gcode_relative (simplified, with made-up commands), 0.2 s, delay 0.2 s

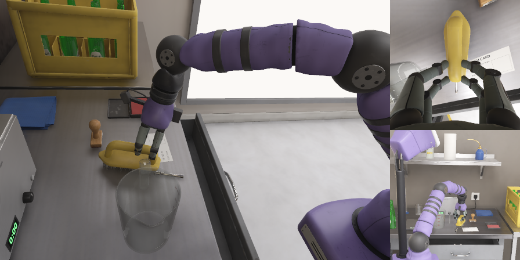R 332 584 983, -5 20 -98, 95 -30 -11, 21, tips 18 -18 146, 18 18 146, -18 19 146, -18 -18 146. Camera -138 638 1442, 73 -27 -63, -23 -96 14

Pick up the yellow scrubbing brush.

G91 G1 X-9.6 Y-22.5 Z0.2 A0.1 B0.0 C-7.8 S6.1
